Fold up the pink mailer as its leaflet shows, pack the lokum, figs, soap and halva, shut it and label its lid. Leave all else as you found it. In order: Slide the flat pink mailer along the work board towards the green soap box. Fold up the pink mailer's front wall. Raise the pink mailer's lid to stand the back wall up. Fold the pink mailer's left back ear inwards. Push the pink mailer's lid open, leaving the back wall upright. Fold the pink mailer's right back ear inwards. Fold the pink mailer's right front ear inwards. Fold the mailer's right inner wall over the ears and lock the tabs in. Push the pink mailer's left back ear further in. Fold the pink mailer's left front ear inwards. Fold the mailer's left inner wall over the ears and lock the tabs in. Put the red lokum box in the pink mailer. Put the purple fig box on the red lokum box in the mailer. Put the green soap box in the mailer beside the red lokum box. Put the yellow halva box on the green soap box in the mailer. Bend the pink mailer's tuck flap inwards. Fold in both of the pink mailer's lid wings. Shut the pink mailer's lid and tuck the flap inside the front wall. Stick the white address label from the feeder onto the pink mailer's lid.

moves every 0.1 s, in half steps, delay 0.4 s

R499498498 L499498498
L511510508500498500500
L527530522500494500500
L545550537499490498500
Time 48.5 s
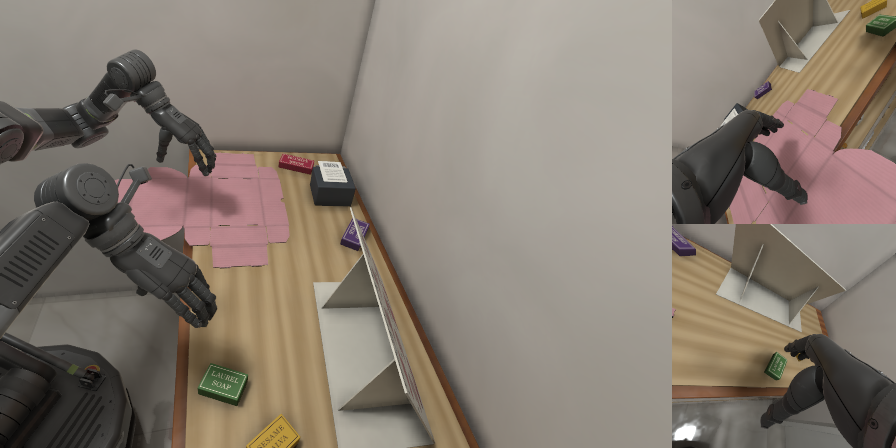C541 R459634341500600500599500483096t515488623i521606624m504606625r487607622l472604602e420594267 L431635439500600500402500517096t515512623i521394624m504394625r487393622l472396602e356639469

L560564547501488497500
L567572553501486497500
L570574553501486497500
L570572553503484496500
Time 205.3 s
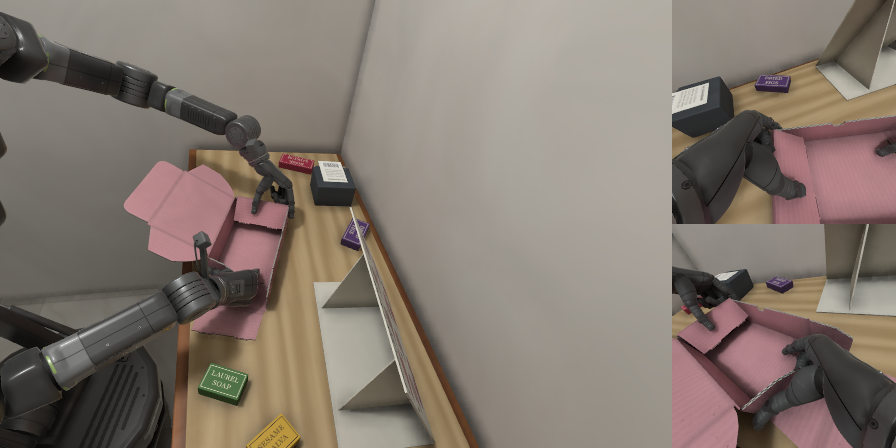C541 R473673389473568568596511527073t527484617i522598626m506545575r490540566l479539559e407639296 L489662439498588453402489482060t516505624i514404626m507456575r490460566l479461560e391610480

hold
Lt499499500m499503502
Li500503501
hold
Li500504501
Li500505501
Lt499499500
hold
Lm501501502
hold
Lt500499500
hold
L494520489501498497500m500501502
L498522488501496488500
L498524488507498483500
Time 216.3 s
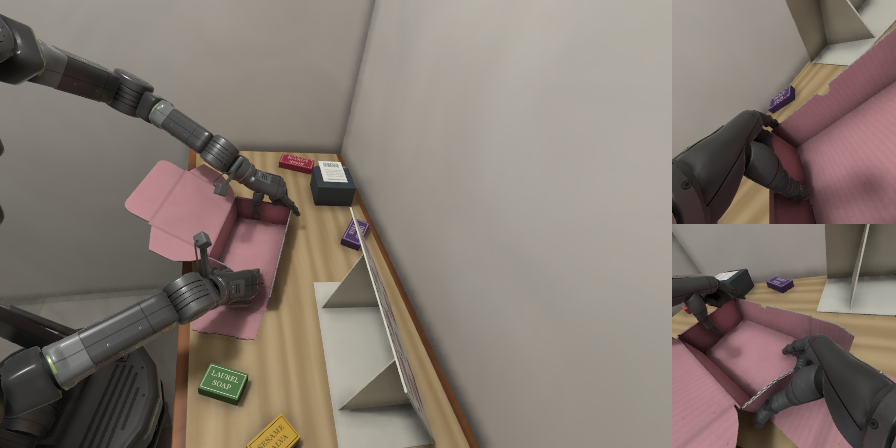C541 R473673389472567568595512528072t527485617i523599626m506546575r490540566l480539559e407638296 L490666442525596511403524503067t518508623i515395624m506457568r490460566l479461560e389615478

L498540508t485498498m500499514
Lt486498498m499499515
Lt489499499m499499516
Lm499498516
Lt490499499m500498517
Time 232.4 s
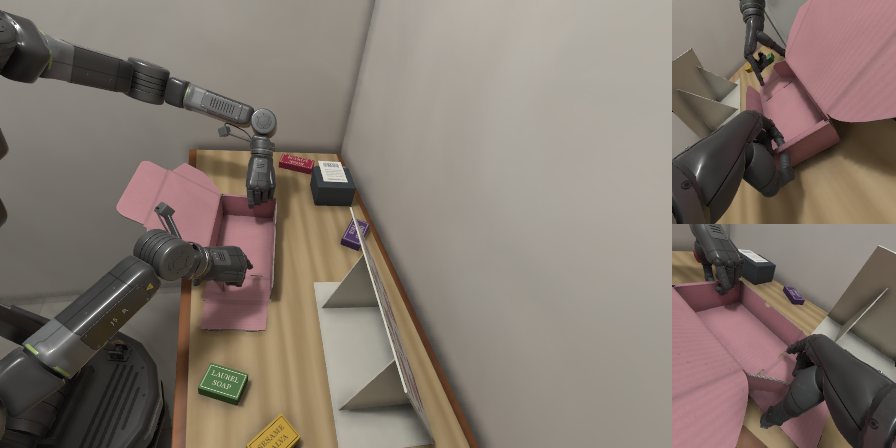C541 R469663381491595529587494549072t515488623i515605624m506544574r490541566l479539560e414632288 L473666446499600494487506599001t518466605i519446607m507455563r491460559l479461553e400605478

Li504519487r500498499l500499499
hold
hold
hold
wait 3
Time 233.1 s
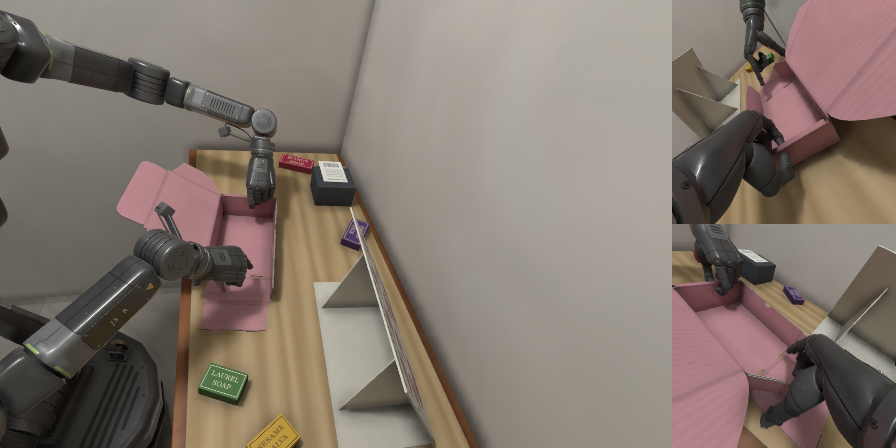C541 R469663381491595528587494549072t515488623i515605624m506544574r490541566l479539560e414632288 L473666447499600494487506599001t518466605i519445608m507455563r490458556l478459551e400605478

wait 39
R507498512498480496500
R512498526496462493500
R516496539495446491500
R517498545495438491500
R520492555498436488500
R518492563501438486500
R505490572507442487500
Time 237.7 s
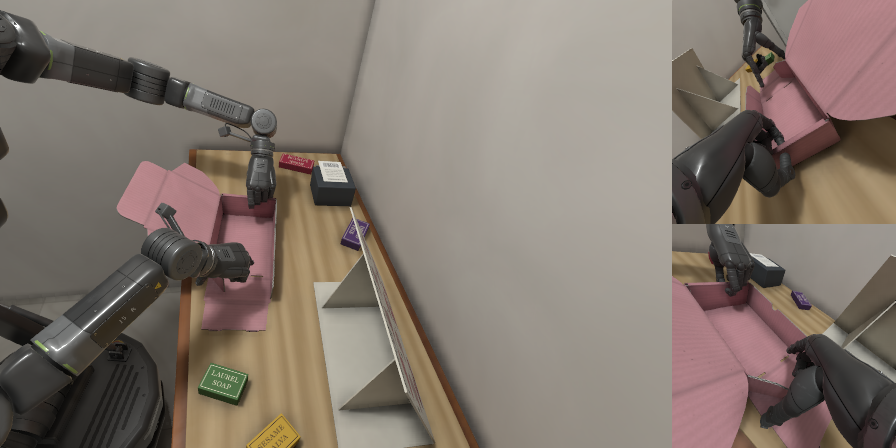C541 R470663385489596525577492563072t515488623i515605624m506544574r490541566l479539560e419627291 L473666447499600494487506599001t518466605i519445608m507455563r490458556l478459551e400605478

R490492574511448494500
R473494572512460501500
R462494564512470505500e504484554
R459498542509484509500t501502501e506484524
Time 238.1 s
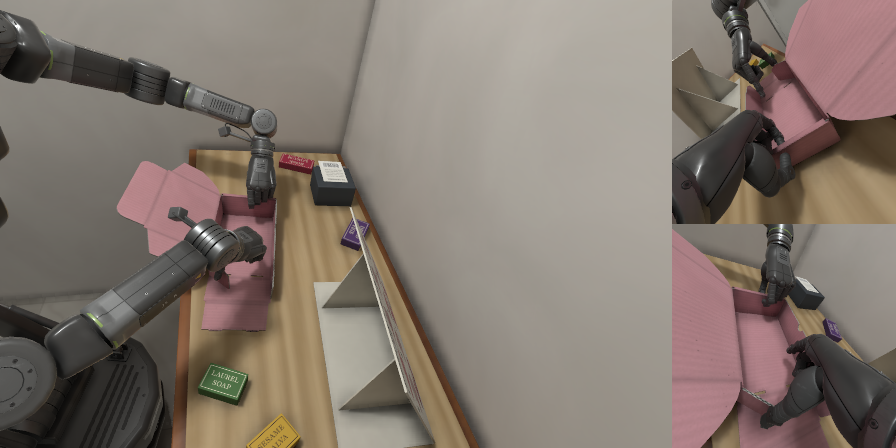C541 R474662398488598519536487592073t515487623i515605624m506544574r490541566l479539560e428619304 L473666447499600494487506599001t518466605i519445608m507455563r490458556l478459551e400605478

R468498522505494509500e508486502
R504490498505502502500t501503501e514482483
R541476480509508491500t502503501e517478473
R579462462508518482500e516478457
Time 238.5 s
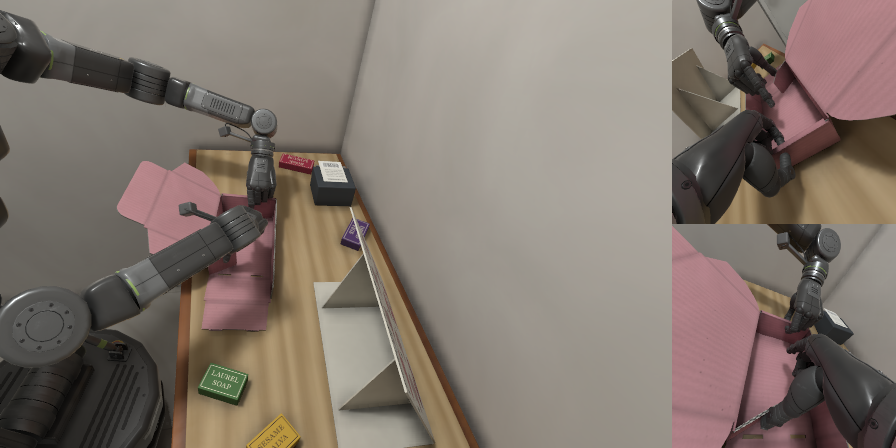C541 R467661412481596522515480597074t514486622i515605624m506544574r490541566l479539560e429616315 L473666447499600494487506599001t518466605i519445608m507455563r490458556l478459551e400605478

R594454452508526477500e513482452
R604452444507534476500t500499500e512482446
R606454443507540476500t499499500e512480450
R607470449503542480500e510480472
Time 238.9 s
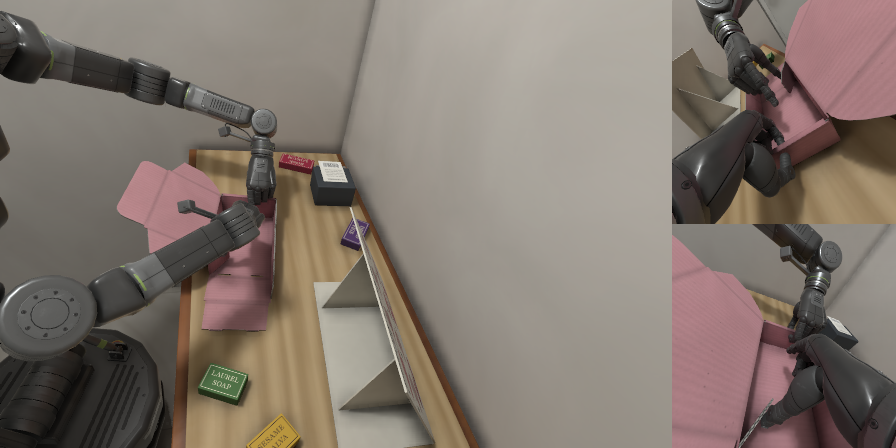C541 R474657409487595528519475595071t516489623i515605624m506544574r490541566l479539560e432611310 L473666447499600494487506599001t518466605i519445608m507455563r490458556l478459551e400605478

R603490460501542488500e507482501
R595514469499538494500e505488522
R574534476499530494500
R534552486498516496500
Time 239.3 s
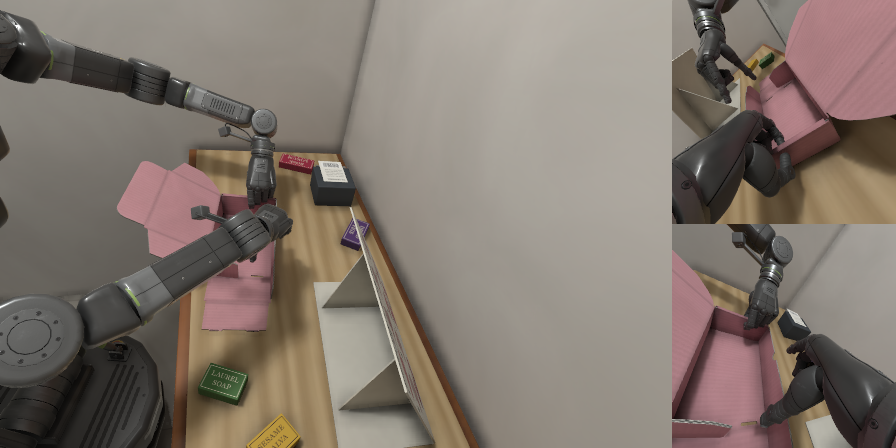C541 R493648399508594532536467587072t515488623i515605624m506544574r490541566l479539560e434608301 L473666447499600494487506599001t518466605i519445608m507455563r490458556l478459551e400605478

R494558494
R456542499500498500500
R431516499500496500500
R421498506502492504500
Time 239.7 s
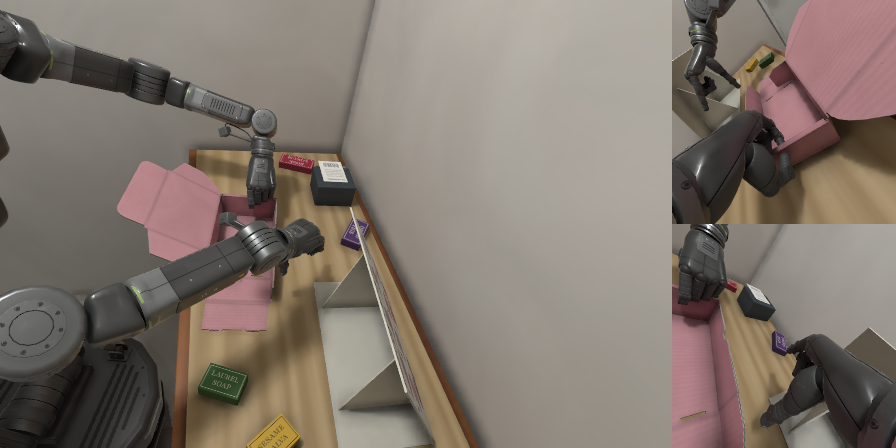C541 R511652392520594528554465577072t515488623i515605624m506544574r490541566l479539560e434607306 L473666447499600494487506599001t518466605i519445608m507455563r490458556l478459551e400605478

R424496518506488506500
R440496541507488510500t502499500
R458496561509488513500t502498500
R485498574509488513500
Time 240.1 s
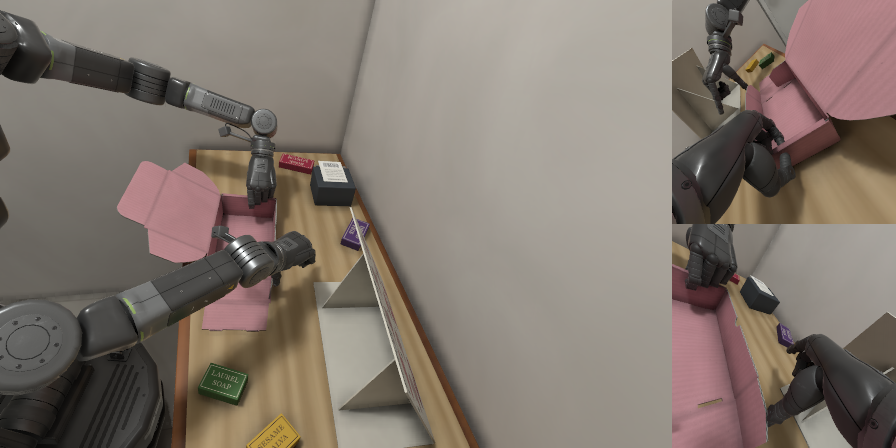C541 R502659392520594528553465577071t514489623i515605624m506544574r490541566l479539560e431613299 L473666447499600494487506599001t518466605i519445608m507455563r490458556l478459551e400605478

R509500572507490510500t503499500
R527500558504492507500e506476588
R529498537501494502500t503502501e508468570
R513478516499494498500t502503501e515462524
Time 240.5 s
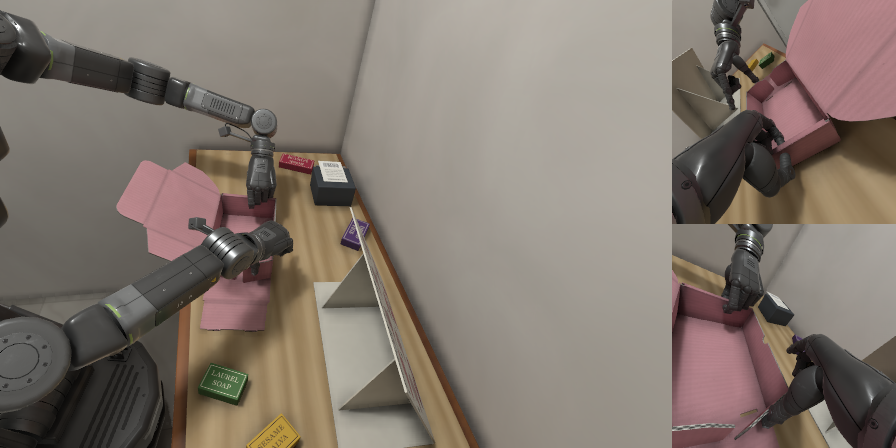C541 R490658402510593535549465580072t513487623i515605624m506544574r490541566l479539560e431614304 L473666447499600494487506599001t518466605i519445608m507455563r490458556l478459551e400605478

R487458500494492497500t501504501e523460479
R468442483488486495500e530454450
R458440468486478494500t501502501e527454440
R454458441483468493500t498500500e517468430
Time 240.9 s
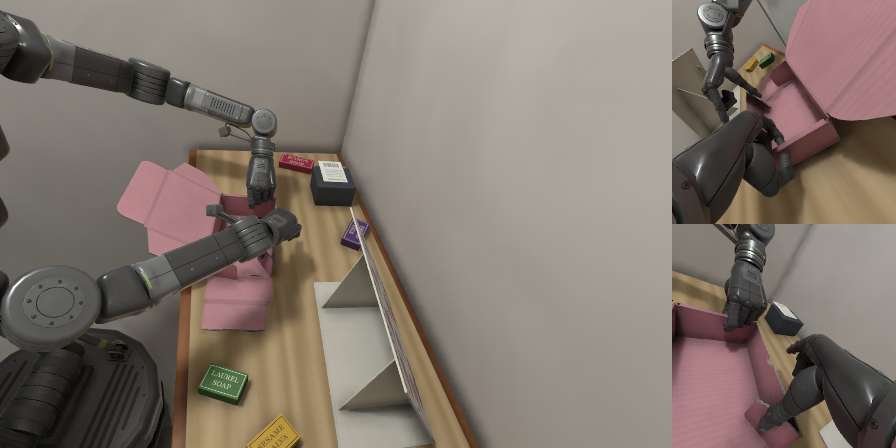C541 R494657413504593537545465582074t517486622i515605624m506544574r490541566l479539560e433608318 L473666447499600494487506599001t518466605i519445608m507455563r490458556l478459551e400605478

R457480416482462492500t498499500e508482425
R466494420486464494500
R477498440488472495500
R486500466493484499500
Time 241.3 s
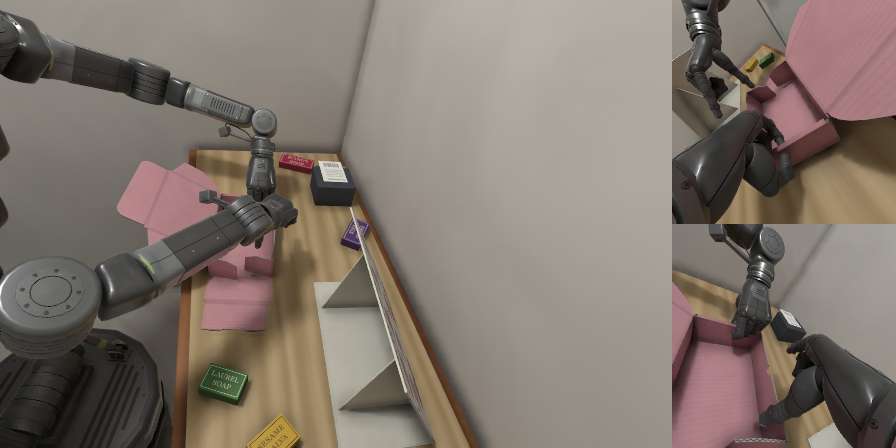C541 R488647409504595530533470589071t518489623i515605624m506544574r490541566l479539560e438600305 L473666447499600494487506599001t518466605i519445608m507455563r490458556l478459551e400605478

hold
R499498498500498500500
hold
hold
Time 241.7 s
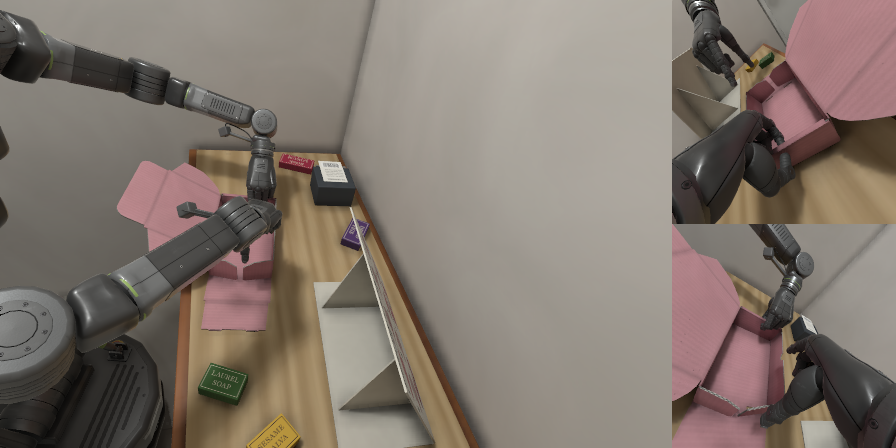C541 R481646394503598521511479597072t515488623i515605624m506544574r490541566l479539560e437599296 L473666447499600494487506599001t518466605i519445608m507455563r490458556l478459551e400605478

R500506484498498501500t500505501i500495501
R500514466496496502500t500511501i500489501
R500518454496494500500t500512501i500488501
R501518452496494500500t500511499i500487495
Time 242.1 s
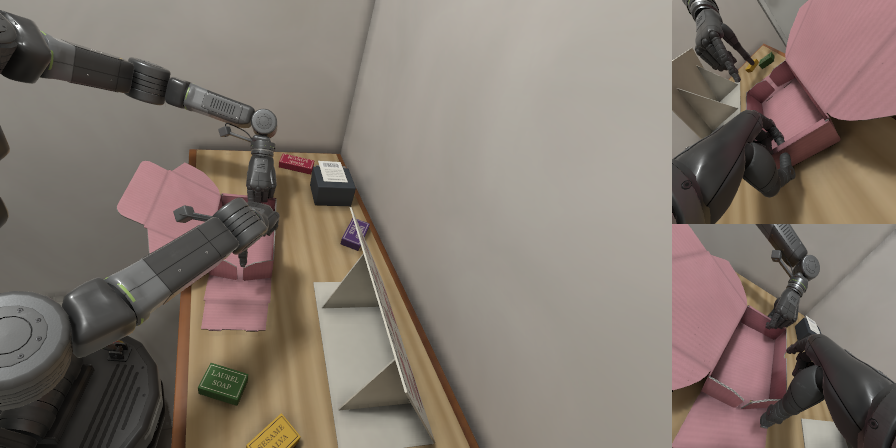C541 R481646394503598521510479597072t515488623i515605624m506544574r490541566l479539560e437599296 L473666447499600494487506599001t518466605i519445608m507455563r490458556l478459551e400605478

R500518450496492500500t500510494i500487487
R499520451496492500500t500512487i501487483
R499520451496492500500t500512484i501490487
R499520451496492502500t500510487i500497494e492502473
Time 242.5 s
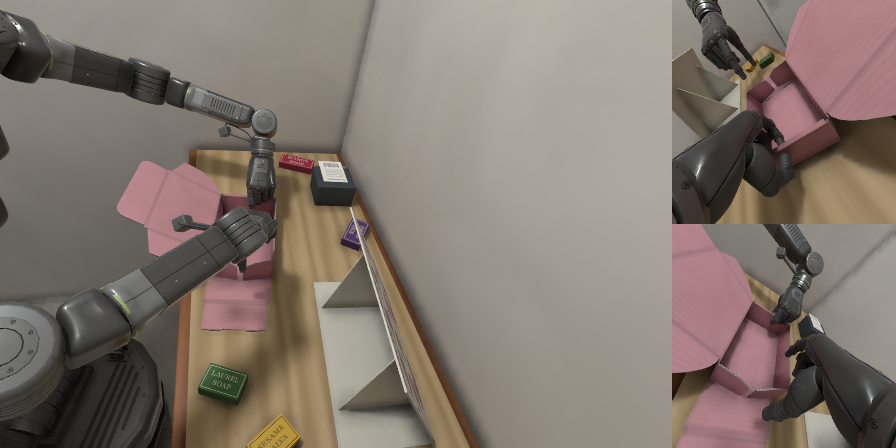C541 R481649387502598519507481598055t516499624i515593625m506544574r490541566l479539560e436600291 L473666447499600494487506599001t518466605i519445608m507455563r490458556l478459551e400605478

R500520450496494502500i500497499
R500520450496494500500t500503498i500498500
R499522451496492500500t500502500i500499500
R499522453496492500500t501505499i501496499m500499498r500500499l500500498
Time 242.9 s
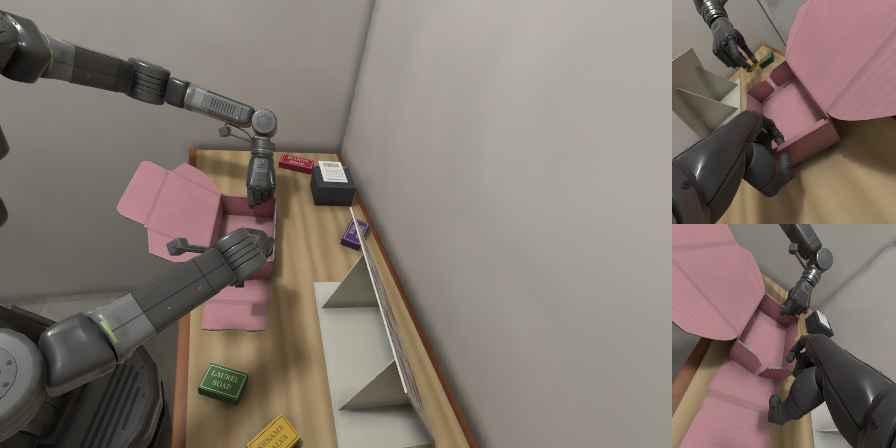C541 R480653375501599516501484599030t516516609i516576608m506544574r490541566l479539560e434602285 L473666447499600494487506599001t518466605i519445608m507455563r490458556l478459551e400605478

R501528459496494500500t500501500i500499500m500499500r500499500l500500499
R502534465496496500500t500503499i500496499m500500499r500500499l500500499
R499538473496496502500t500498500i500501500m500500501r500500501l500500501
R499540482
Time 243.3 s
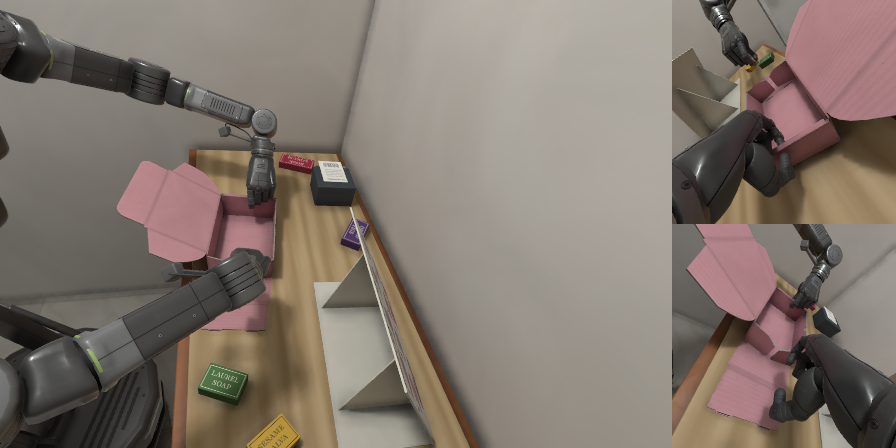C541 R480658365500599513496487599025t516520606i516575607m506544574r490541566l479539560e432603280 L473666447499600494487506599001t518466605i519445608m507455563r490458556l478459551e400605478

R500544491
R502544495
R501540497e497512511
R500532500
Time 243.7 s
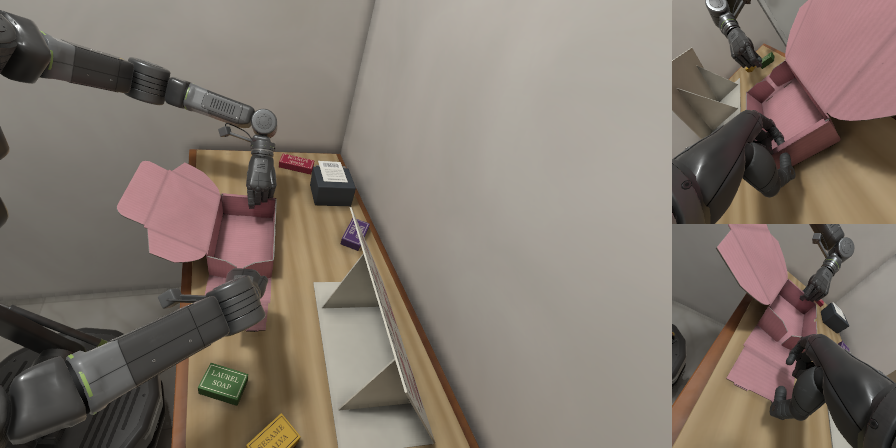C541 R480665359499599511493489599022t516521606i517573607m506543574r490540566l478539559e430606279 L473666447499600494487506599001t518466605i519445608m507455563r490458556l478459551e400605478

R500518500
hold
R500500500
hold
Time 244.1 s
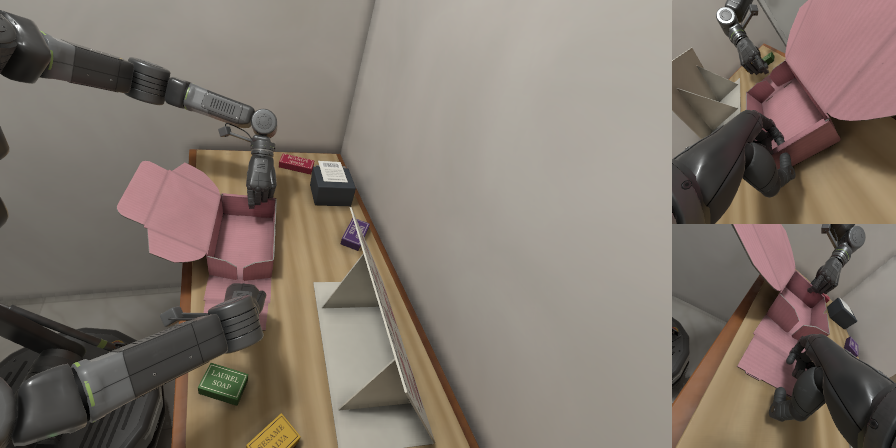C541 R480674359499599510493489599024t516519606i517574607m506543574r490540566l478539560e429609281 L473666447499600494487506599001t518466605i519445608m507455563r490458556l478459551e400605478

hold
hold
hold
R503500501
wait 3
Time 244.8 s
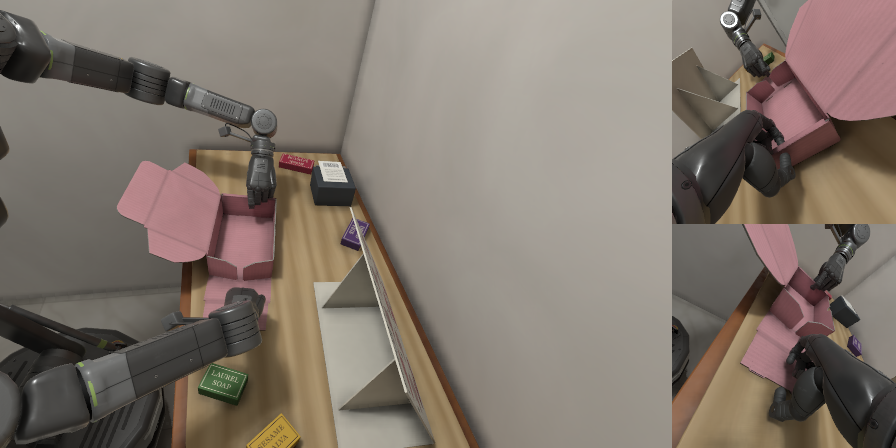C541 R480675359499599510493489599024t516519606i517574607m506543574r490540566l478539560e429610282 L473666447499600494487506599001t518466605i519445608m507455563r490458556l478459551e400605478

R498508501499498498500
R497514504
R497512506
R500504509
R499502512t501500500
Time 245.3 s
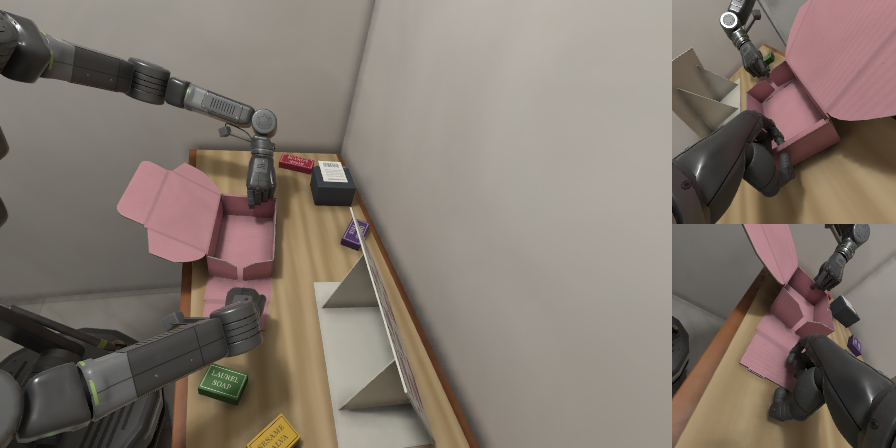C541 R480675359499599510493490599024t516519606i517574607m506543574r490540566l478539560e429610282 L473666447499600494487506599001t518466605i519445608m507455563r490458556l478459551e400605478

R498502513
R498502513
R498502513t501501500
Rt500501500
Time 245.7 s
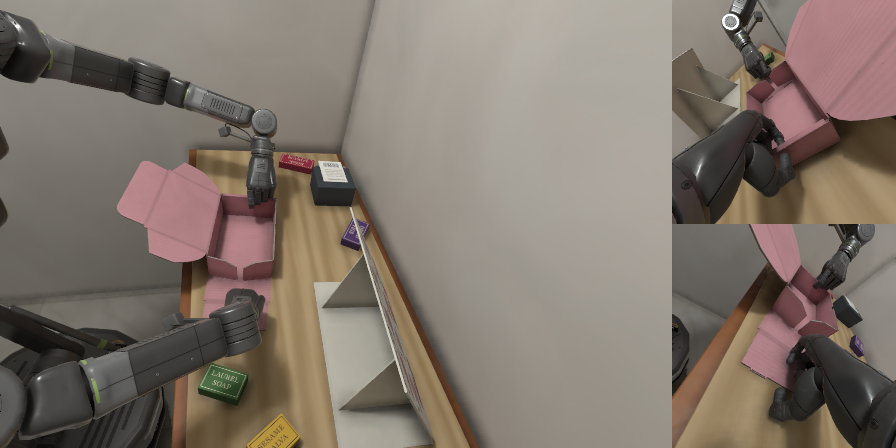C541 R480677360500600510492490599025t517519606i517574607m506543574r490540566l478539560e429611284 L473666447499600494487506599001t518466605i519445608m507455563r490458556l478459551e400605478

Rt499502500
Rt500502500
hold
Rt500503500
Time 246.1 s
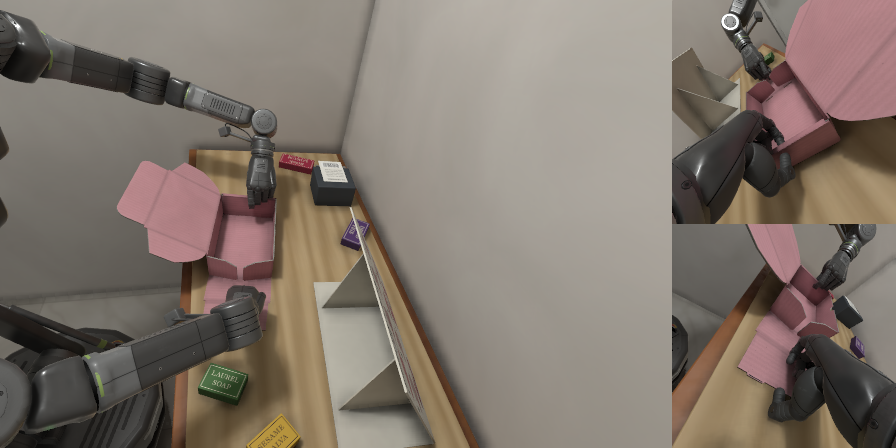C541 R480677361500600510493490599025t518518606i517574607m506543574r490540566l478539560e430611285 L473666447499600494487506599001t518466605i519445608m507455563r490458556l478459551e400605478

R497498506503500501500t499503500
R497492506505498502500
R497484506508498502500t499504499
R499476507510500501500
R497468511514500501500t500505498
R497462515517500502500
R495456525522500502500t500506497
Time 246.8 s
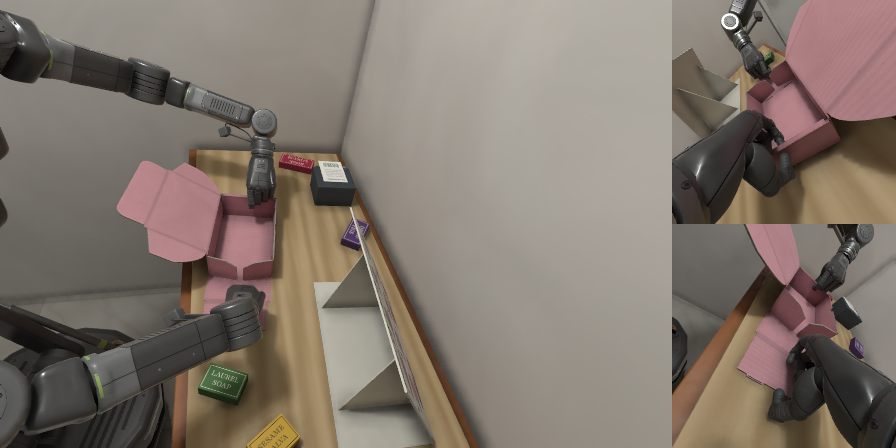C541 R480676362499599512492488599026t517517608i517574607m506543574r490540566l478539560e429611284 L473666447499600494487506599001t518466605i519445608m507455563r490458556l478459551e400605478

R494454535524500503500
R492458541524498503500
R491468543522498502500t500505499e498508508
R493480533516498500500t500503499
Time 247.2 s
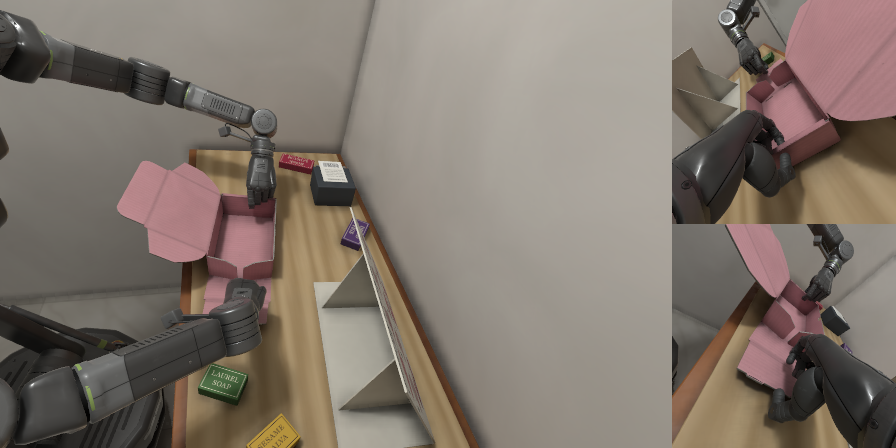C541 R480667364499597525493475597025t517519606i517574607m506543574r490540566l478539560e428612281 L473666447499600494487506599001t518466605i519445608m507455563r490458556l478459551e400605478

R496494518t500502500
R499492498503500501500t500501500
R503482480498502501500t500500501
R505488463490500499500t500499501
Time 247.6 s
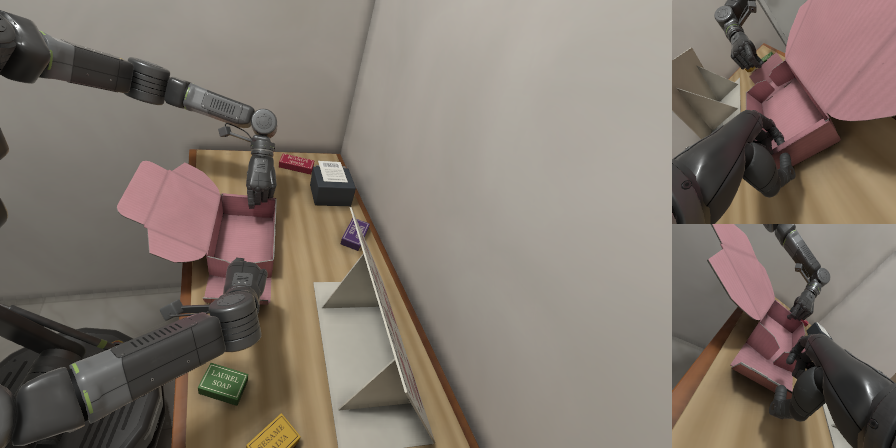C541 R479661371498593536492463593021t517522605i517574607m506543574r490540566l478539560e428613282 L473666447499600494487506599001t518466605i519445608m507455563r490458556l478459551e400605478

R507514451481500499500t500499501
R507542453480502501500t500498501
R505560468484506504500t500498501
R505558493495512507500
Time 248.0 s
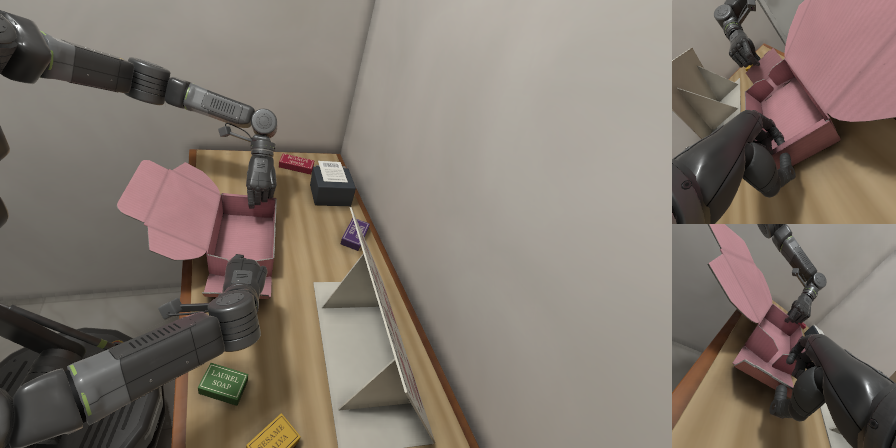C541 R479659368498594535492465593021t517522605i517574607m506543574r490540566l478539560e428612279 L473666447499600494487506599001t518466605i519445608m507455563r490458556l478459551e400605478

R503542519508516511500t500499500
R500522534516516512500
R500506538519514510500e492520518
R499496528514510506500
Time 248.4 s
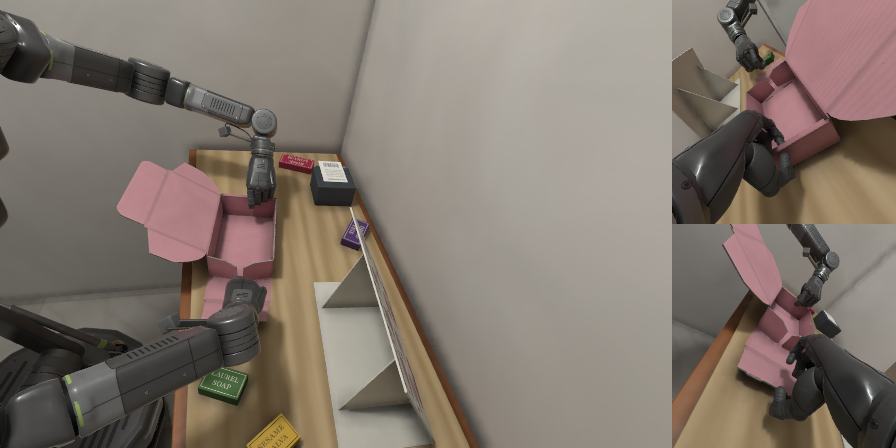C541 R480670361496597525497475597023t516520607i517574607m506543574r490540566l478539560e427613279 L473666447499600494487506599001t518466605i519445608m507455563r490458556l478459551e400605478

R500496513
hold
R500500500502500499500
hold
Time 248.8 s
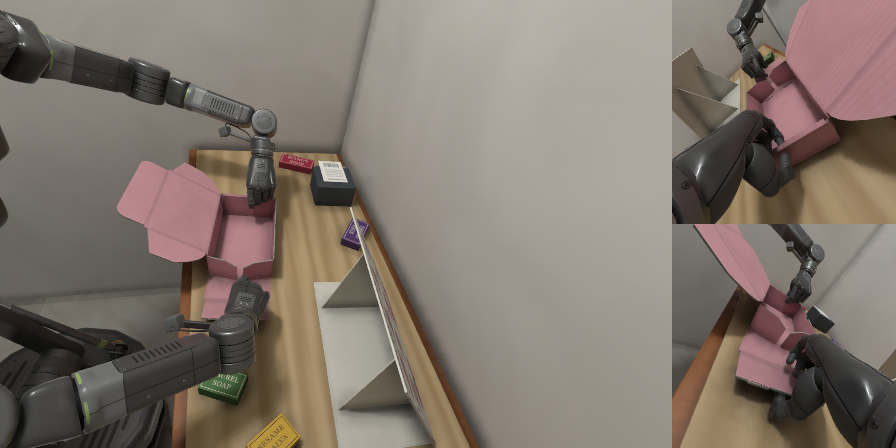C541 R480672368493593537509464593024t517520606i517574607m506543574r490540566l478539560e425617283 L473666447499600494487506599001t518466605i519445608m507455563r490458556l478459551e400605478

hold
R504492503499520510500t499497500i499503500
R508488507495538521500t498491507i498509507
R511484508495550528500t497485514i498514515
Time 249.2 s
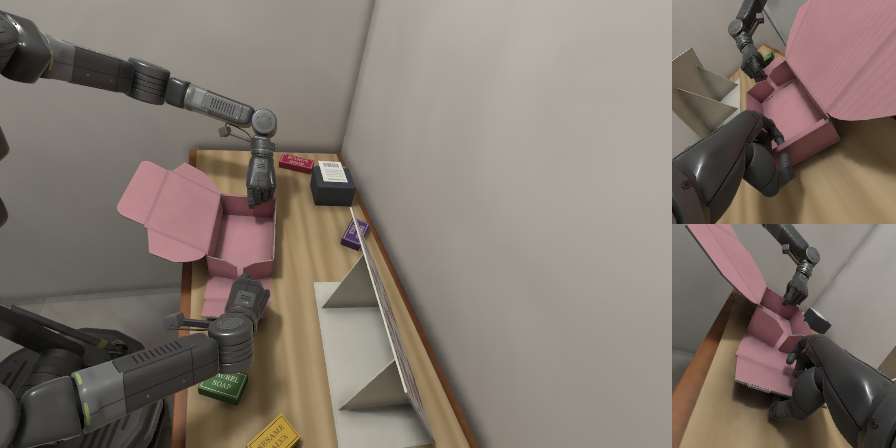C541 R480672368493592538509463592024t517520606i517574607m506543574r490540566l478539560e425618283 L473666447499600494487506599001t518466605i519445608m507455563r490458556l478459551e400605478

R514484509496554531500t498481517i499517517
R514484506497554533500t498480510i500517510e515462478
R514484504501554536500t500483503i501514503e520454482
R517486502504554537500t502489498i501510499e521454489
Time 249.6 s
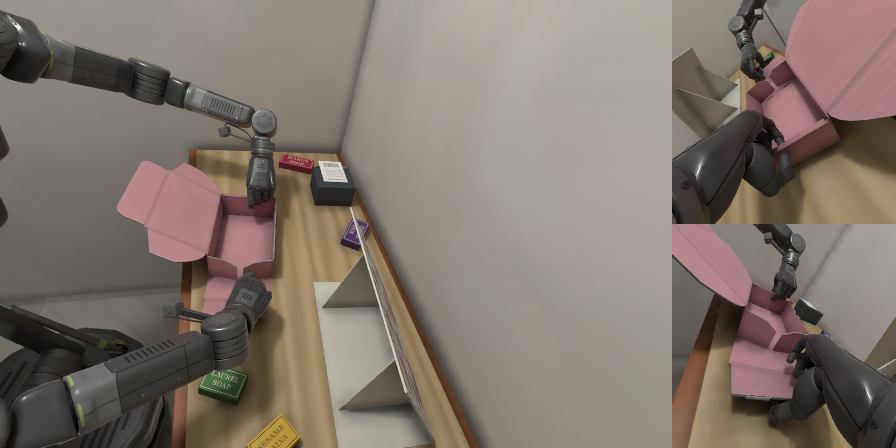C541 R481670369490592538534468588037t515512613i515583615m506543574r490540566l478539560e425616280 L473666447499600494487506599001t518466605i519445608m507455563r490458556l478459551e400605478

R518488499506554537500t505494499e523452492
R521484498510554540500r500499499e523454497
R521482498513554541500t515508505e519458497
R517488498514548538500t516509505e512470498
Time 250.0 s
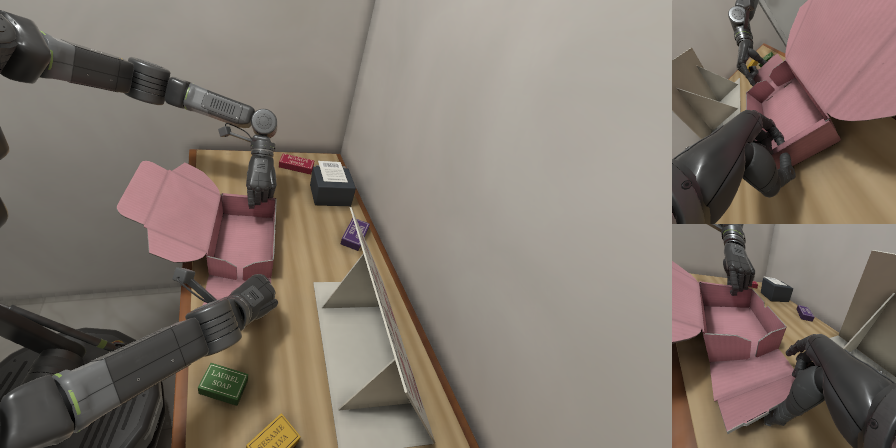C541 R484667370483589543570480568074t505484620i515603624m506543574r490541567l479539560e428608276 L473666447499600494487506599001t518466605i519445608m507455563r490458556l478459551e400605478

R517488498512540530500t513509504
R514490497509528520500t519512506
Rt519511505
Rt508508502
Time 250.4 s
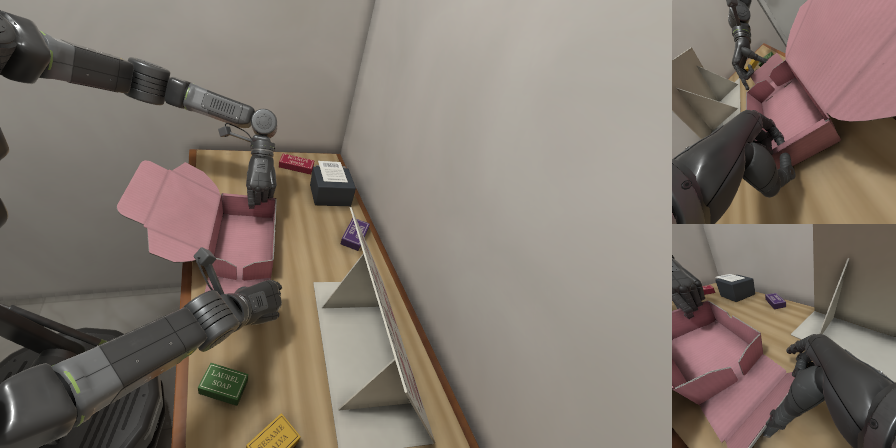C541 R488663370479578558593498536079t503481618i515605624m506544574r490540566l478539560e431600274 L473666447499600494487506599001t518466605i519445608m507455563r490458556l478459551e400605478

Rt504507502
R507492505499502503500t501505501
R512482509499502507500t500504501
R514476513500500509500t498503501
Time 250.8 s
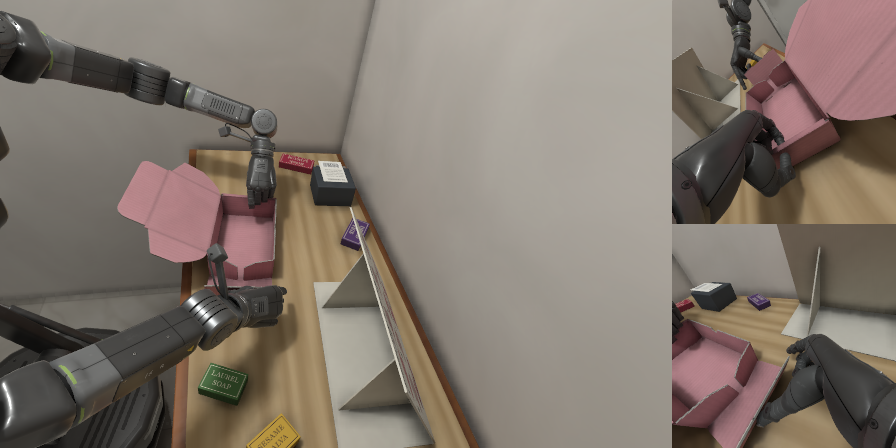C541 R489662370479575563596504528070t522489624i515605624m506543574r490540566l478539560e432599274 L473666447499600494487506599001t518466605i519445608m507455563r490458556l478459551e400605478

R513478516500500509500t499502500
R509480525498498513500t498502500
R504482541496494518500t499501500
R500486555494490523500
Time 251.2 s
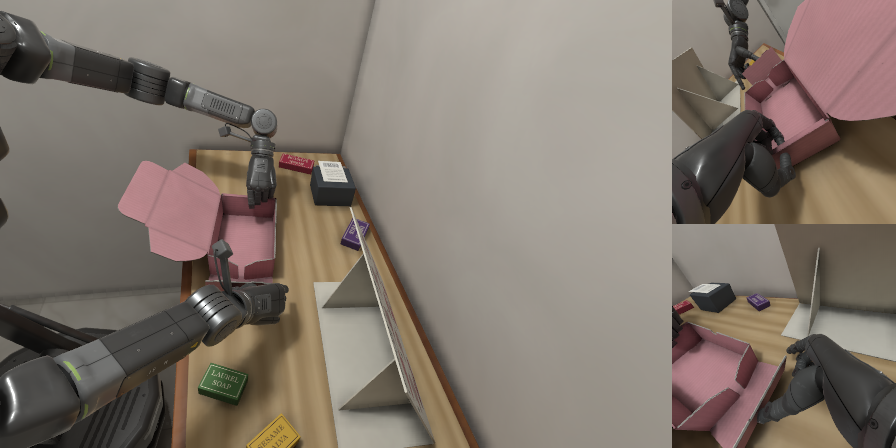C541 R490660371476574563596507528069t520490624i515605624m506543574r490540566l478539560e433598275 L473666447499600494487506599001t518466605i519445608m507455563r490458556l478459551e400605478

R499492562494486526500
R497498563494484526500
R495502557494482523500t503504501
R490502549497480520500
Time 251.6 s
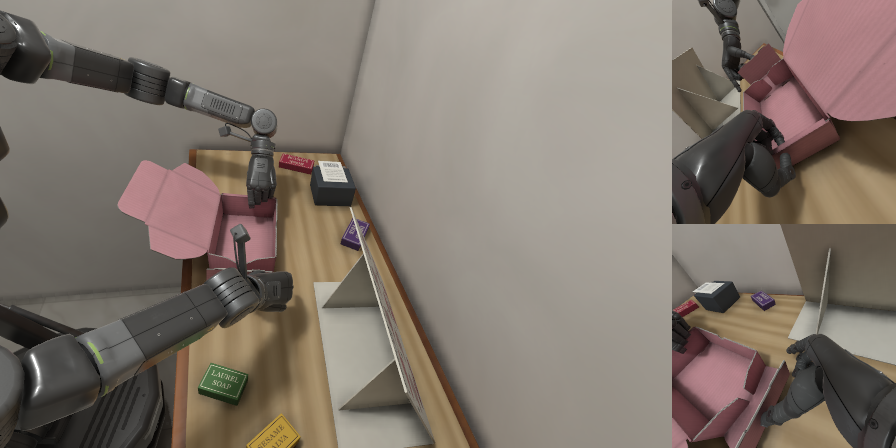C541 R491656380462571559592522532071t514488623i515605624m506543574r490540566l478539560e436598284 L473666447499600494487506599001t519466605i519445608m507455563r490458556l478459551e400605478

R485500540499482514500t501505501
R478498530499488507500t500504501
R472498524498496501500t499499500e501494502
R470502521496516493500t498496500e507484462
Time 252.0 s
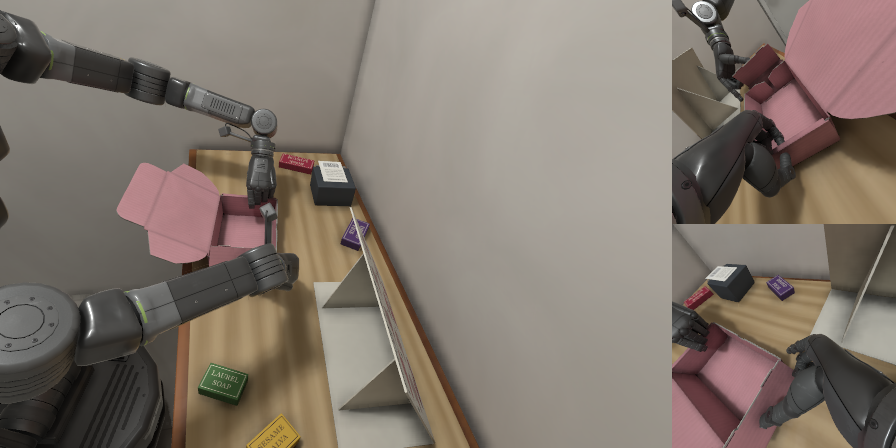C541 R490656389446566552583536542071t517489623i515605624m506543574r490540566l478539560e438599303 L473666447499600494487506599001t519466605i519445608m507455563r490458556l478459551e400605478

R469506519493534488500
R471510513495540487500
R476512506496540488500
R475516504495538491500m501500500e506474486
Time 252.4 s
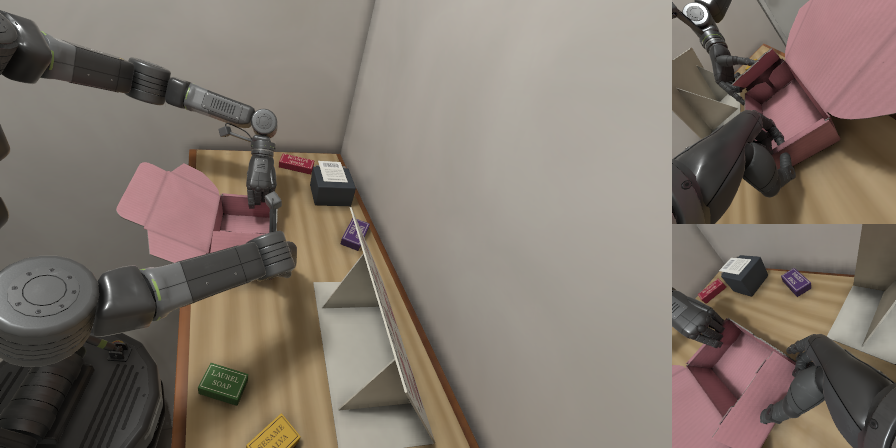C541 R486655395448568552585536539071t516489623i515605624m506544574r490540566l478539560e438597305 L473666447499600494487506599001t519466605i519445608m507455563r490458556l478459551e400605478

R480518504495538491500m501500500e501498493
R483518502496538488500
R485522501494536485500
R488524502490526481500i497498500
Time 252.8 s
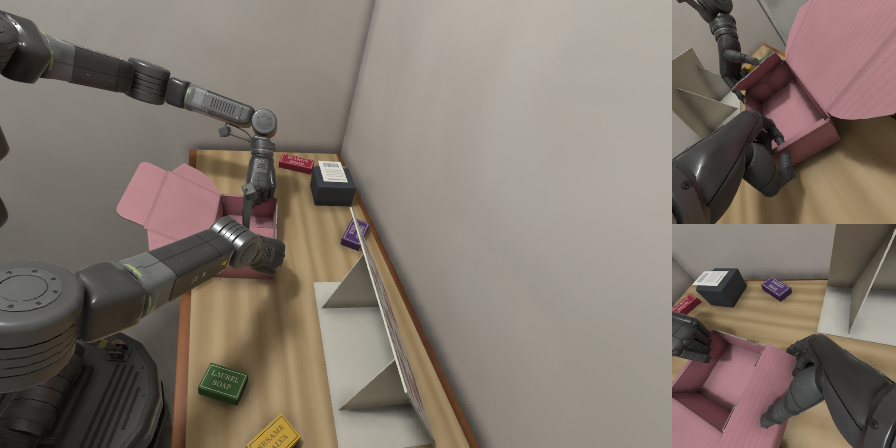C541 R483657397467573560594530515072t515488623i516606624m506544575r490540566l478539560e440589298 L473666447499600494487506599001t519466605i519445608m507455563r490458556l478459551e400605478

R489520506487516480500m499500500
Ri496496501
Rt500503501
Rt500504501i496496501
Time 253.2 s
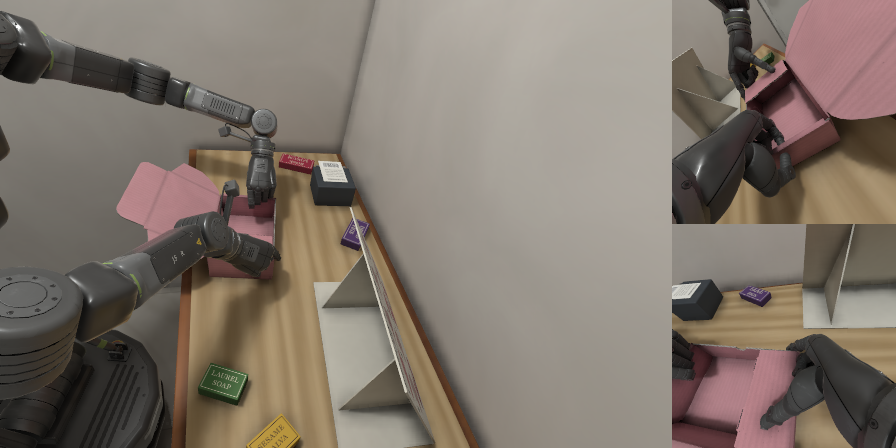C541 R482659398489578562598519492075t515486622i518608623m507544575r490540566l478539560e440593298 L473666447499600494487506599001t518466605i519445608m507455563r490458556l478459551e400605478

Rt499504501i496496501m500500499
R493510499t499504501i496495501
R497512499497502499500t498505501i495495501
R503512501494502497500i496495501
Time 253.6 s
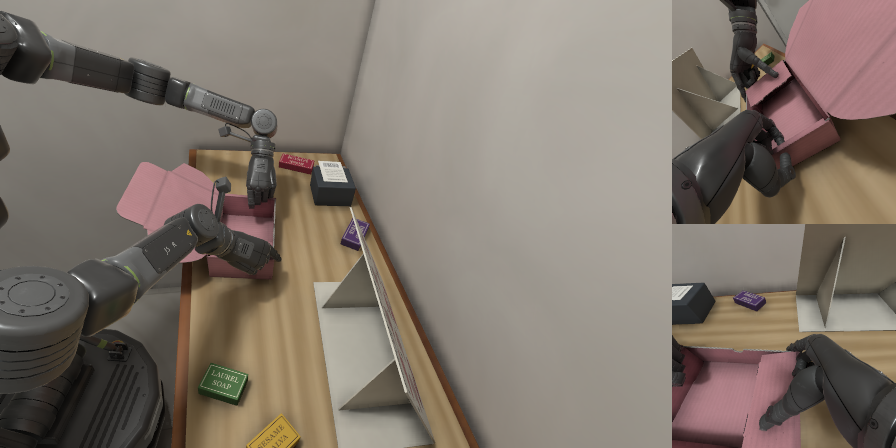C541 R482660398496581559598514489075t516486622i517607623m506544575r490540566l478539560e439594300 L473666447499600494487506599001t518466605i519445608m507455563r490458556l478459551e400605478

R505516502485502490500i496496501
R505520502476504481500e501496540
R504522500464502479500t498504501i499497501
R504524498452498478500t497504501m500500502
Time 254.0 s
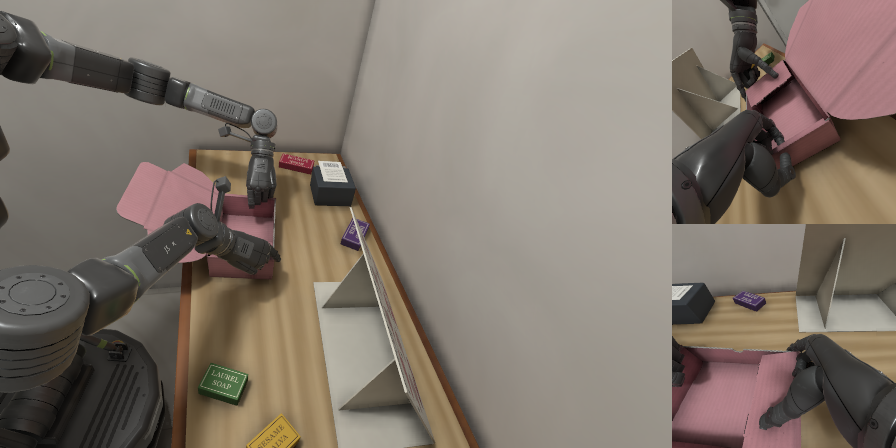C541 R483660398497582557599512488073t516487622i514606624m506543573r490540566l478539560e439594301 L473666447499600494487506599001t518466605i519445608m507455563r490458556l478459551e400605478

R502522495446496484500i500498501e491506564
R500520491445496491500i501499500m500501503e486522558
R500516491460498497500t497503500i501500500m500501503e485522540
R500514491479498500500t497504500i501500500m500501503
